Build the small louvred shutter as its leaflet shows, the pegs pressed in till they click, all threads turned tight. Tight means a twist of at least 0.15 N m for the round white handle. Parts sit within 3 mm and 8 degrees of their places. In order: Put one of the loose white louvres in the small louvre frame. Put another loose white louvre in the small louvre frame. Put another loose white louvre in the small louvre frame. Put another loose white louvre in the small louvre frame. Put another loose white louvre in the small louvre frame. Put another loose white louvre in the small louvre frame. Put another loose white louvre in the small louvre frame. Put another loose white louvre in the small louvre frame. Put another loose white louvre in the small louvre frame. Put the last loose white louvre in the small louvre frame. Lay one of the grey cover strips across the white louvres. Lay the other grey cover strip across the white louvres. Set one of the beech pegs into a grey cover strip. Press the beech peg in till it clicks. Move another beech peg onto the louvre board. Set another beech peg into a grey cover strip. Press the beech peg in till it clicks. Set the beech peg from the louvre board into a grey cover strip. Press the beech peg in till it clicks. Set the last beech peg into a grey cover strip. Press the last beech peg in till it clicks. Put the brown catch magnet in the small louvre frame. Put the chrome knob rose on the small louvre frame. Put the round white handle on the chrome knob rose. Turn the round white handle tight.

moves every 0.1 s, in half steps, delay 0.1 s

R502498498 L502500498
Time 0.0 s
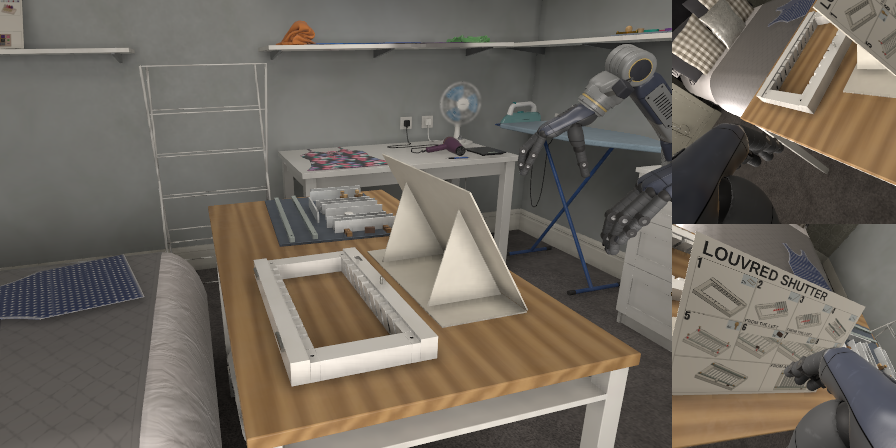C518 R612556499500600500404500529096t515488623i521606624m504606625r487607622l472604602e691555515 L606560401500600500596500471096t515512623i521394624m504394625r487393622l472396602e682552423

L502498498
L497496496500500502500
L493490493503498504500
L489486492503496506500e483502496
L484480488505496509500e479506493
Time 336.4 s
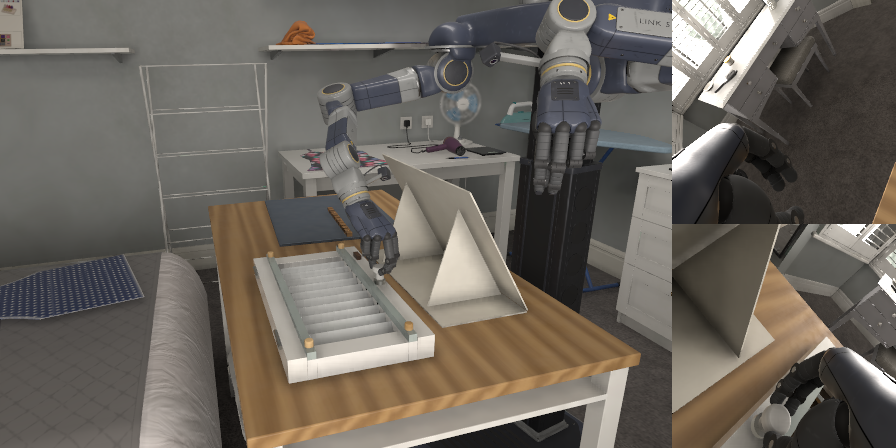C518 R520602486500600501554501416021t515528624i524565625m506564625r490542556l478541551e500526578 L571541415500600500529500596021t514471624i524435626m506435625r490460566l479461560e656500423

hold
hold
hold
R503500504500498500500t501508498i499496499m500496499
R503500504500492500500t500501500i500499500m500499500
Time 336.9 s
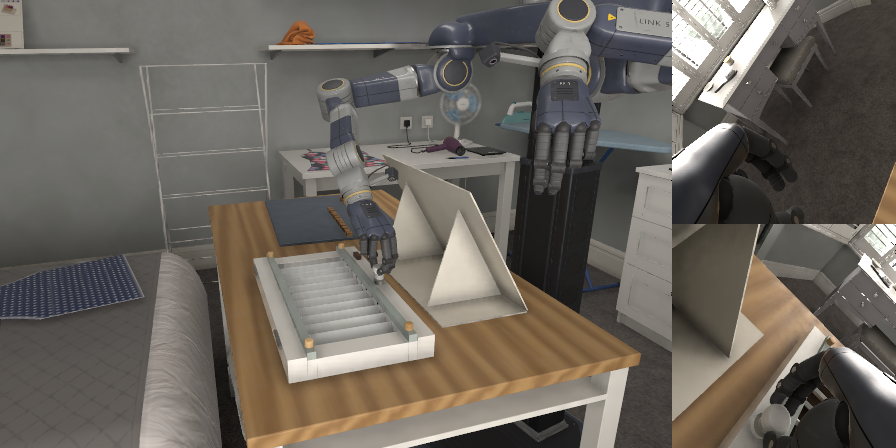C518 R520602486500600501546500411021t515528624i524565625m506564625r490542556l478541551e499523580 L571541415500600500529500596021t514471624i524435626m506435625r490460566l479461560e656500423

R503500504500474500500t500498500i500502500m500501500
R503500506500452500500t500498500i500503500m500503500
R503502504500428500500t500496500i500504500m500504500
R500500502500410500500m500503500
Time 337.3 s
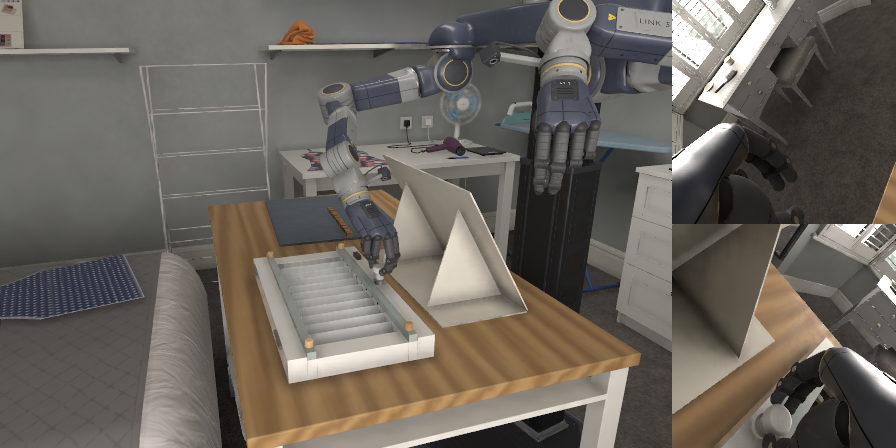C518 R520602486500600501563500422026t515526625i524567625m506566626r490542556l478541551e500527578 L571541415500600500529500596021t514471624i524435626m506435625r490460566l479461560e656500423

R502498502500402500500i500502500m500502500
R502498502500402500500r500499502l500499502
R500498502500402500500m500501500r500497503l500499503
R500498502500400500500r500499506
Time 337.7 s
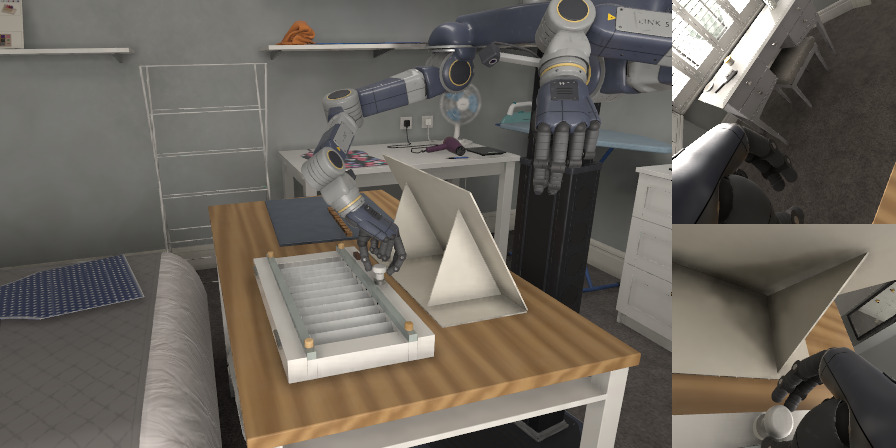C518 R520602486500600501599500483032t515523625i524570625m506569626r490542557l478541552e505529559 L571541415500600500529500596021t514471624i524435626m506435625r490460566l479461560e656500423

R501498504500400500500r500500504l501499505
R501498504500400500500r500499503
R498498502500402502500r500500502l501499504
R498498502500402502500t500501500r500500502l500500502
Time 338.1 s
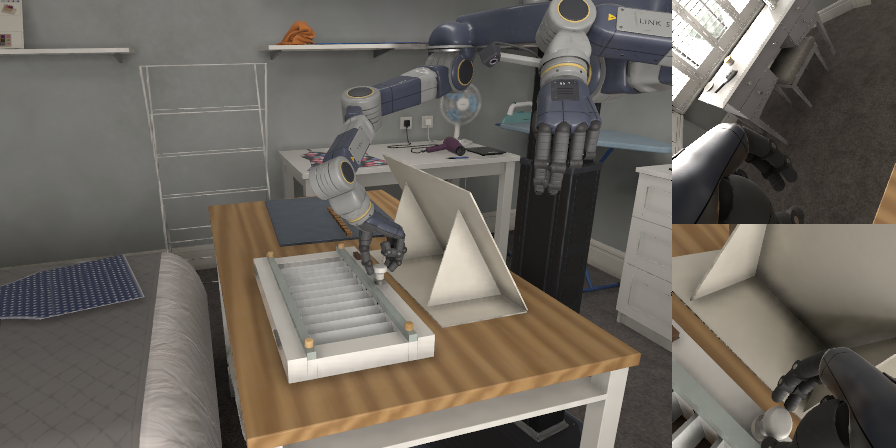C518 R521602486501600500583499556032t515523625i524570625m506570626r490540563l479539557e516526537 L571541415500600500529500596021t514471624i524435626m506435625r490460566l479461560e656500423

R498498502500400502500r500500502
R499498504498400502500r500500502l500500501
R499498504498400502500
R500498502500404500500
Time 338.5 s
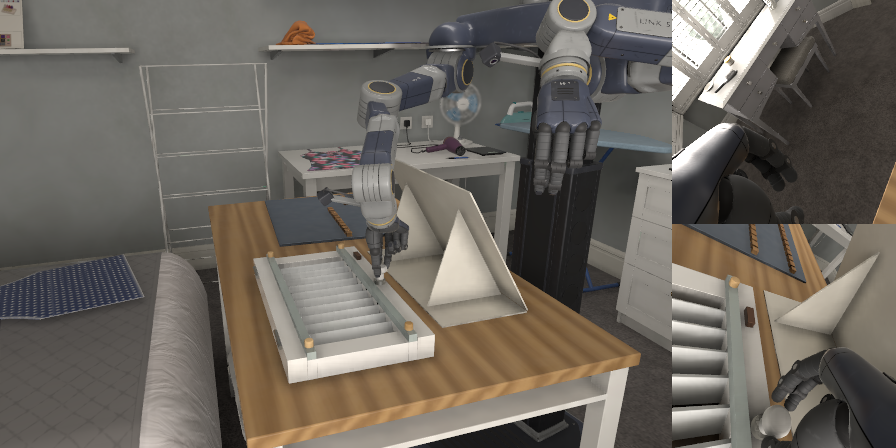C518 R520602486501600500522500598032t515523625i524570625m506570626r490540565l479539559e523522528 L571541415500600500529500596021t514471624i524435626m506435625r490460566l479461560e655500423

R500498502500422500500
R500498502500442500500
R500498502500468500500
hold
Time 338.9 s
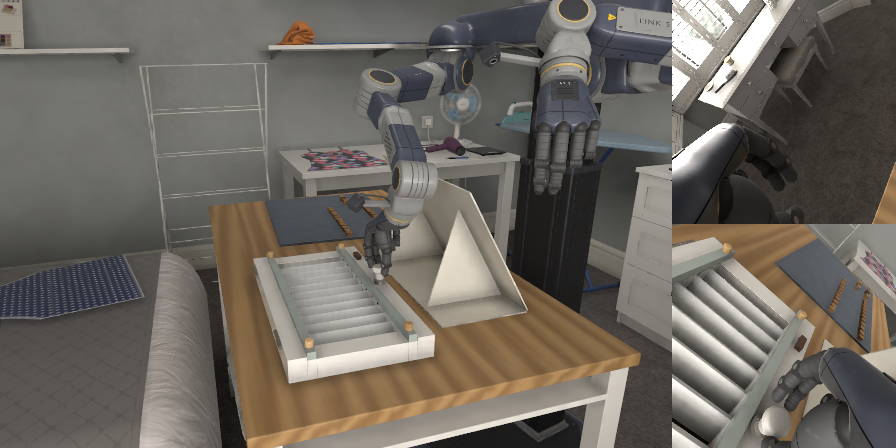C518 R520602486501600501462500592032t515524625i524570625m506570626r490540566l479539560e522517528 L571541415500600500529500596021t514471624i524435626m506435625r490460566l479461560e655500423

hold
Rt500505500i500495500m500495500
R503500504500502500500t500506500
R503500504500504500500t500506500i500494500m500494500
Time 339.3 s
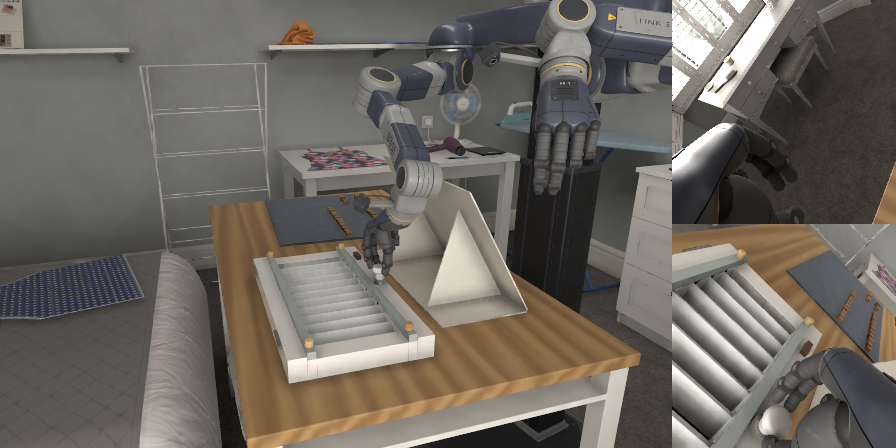C518 R520602486500600501458500591027t515525625i524567626m506567626r490540566l479539560e521516528 L571541415500600500529500596021t514471624i524435626m506435625r490460566l479461560e655500423

R501498504500506500500t500500499i500494500m500494500
R501500504500520500500t500503499i499499499m500499499
R501500504500538500500t501510498i499497499m500497498r500500499l500500499
R502500502500564502500t502517496i499496498m500495497r500500497l501500497
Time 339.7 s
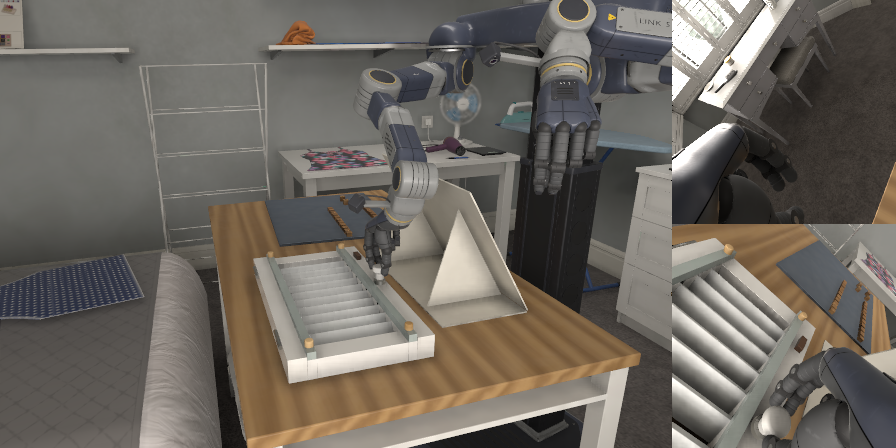C518 R520602486501600501469499595024t514525625i524564625m506564626r490540566l479539560e522517528 L571541415500600500529500596021t514471624i524435626m506435625r490460566l479461560e655500423

R500500502500588502500t503519495i499493498m500493497
R501500504500600500500r500500497l501501497
R501500506498600500500i499492498r500500497l501500497
R501500506500600502500r500500497l500500498
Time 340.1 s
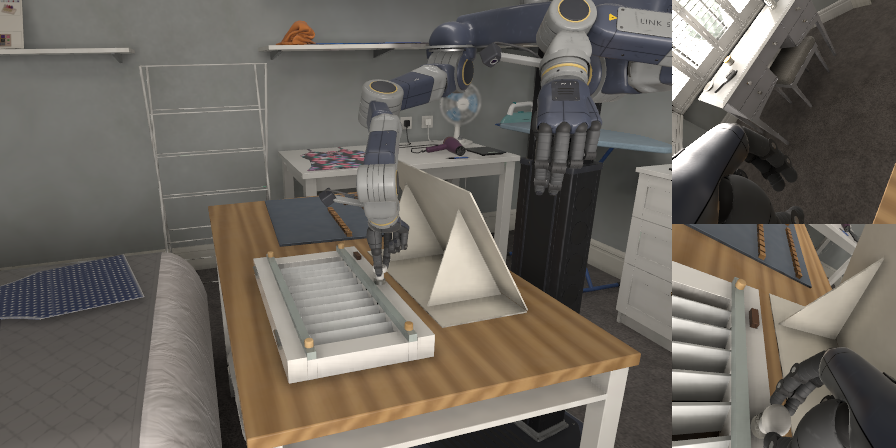C518 R520602486500600501535499594021t514528624i524564625m506564625r490540562l479539556e524523528 L571541415500600500529500596021t514471624i524435626m506435625r490460566l479461560e655500423

R501500504500600500500r500500497l500500498
R501500504500600500500
R501500506498600500500t504517495r500501498l500501498
R501500504498600502500
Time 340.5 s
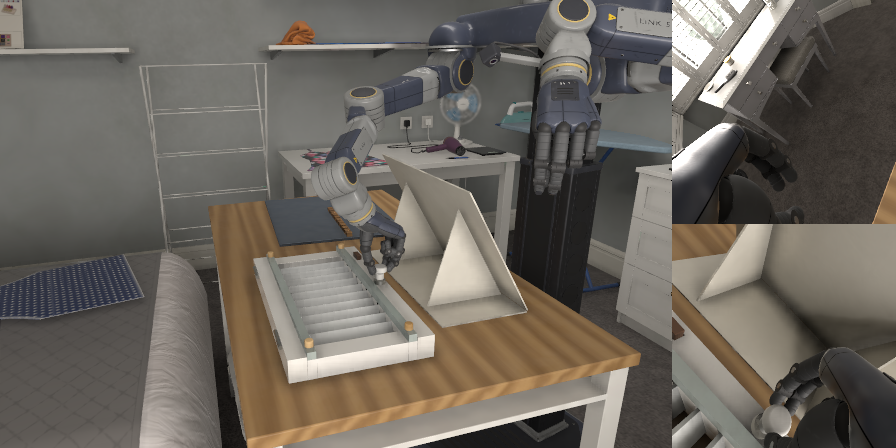C518 R520602486500600501590499543021t514528624i524564625m506564625r491540559l479540554e516527537 L571541415500600500529500596021t514471624i524435626m506435625r490460566l479461560e655500423

R501500504500602500500
R501500506500602500500i498492498r499501499l500501499
R501500506498600502500
R501500504498600502500
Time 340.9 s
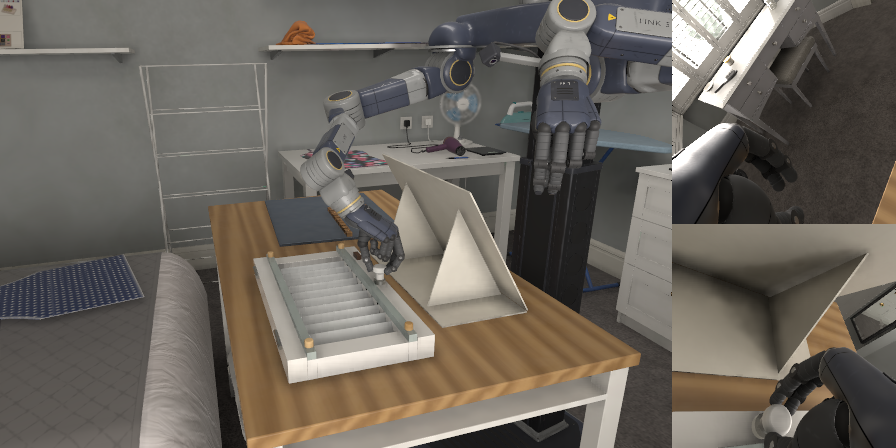C518 R520602486500600502594500467021t514528624i524564625m506564625r490541557l479541552e504530560 L571541415500600500529500596021t514471624i524435626m506435625r490460566l479461560e656500423

R501500504498598500500t505517495r500501499l500501499
R501500504498582500500
R503500504498560500500
R505500503498532502500
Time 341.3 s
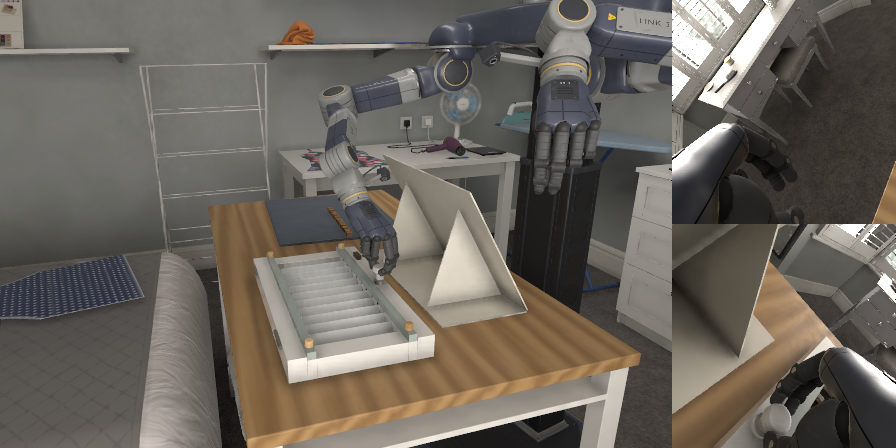C518 R520602486501600501554500416021t515528624i524565626m506564625r490542556l478542551e500528578 L571541415500600500529500596021t514471624i524435626m506435625r490460566l479461560e656500423

hold
hold
hold
R503500504500498500500t502509498i499495499m500497499
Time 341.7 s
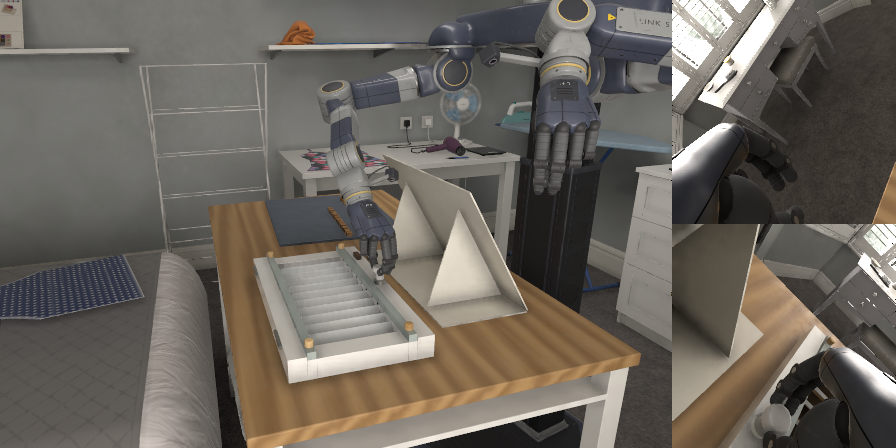C518 R520602486500600500546500411021t515528624i524565626m506564625r490542556l478542551e500525580 L571541415500600500529500596021t514471624i524435626m506435625r490460566l479461560e656500423

R503500504500492500500t500499500i500499500m500499500
R503500504500474500500t500498500i500501500m500501500
R503500504500452500500t500498500i500503500m500503500
R503500506500428500500t500497500i500504500m500504500
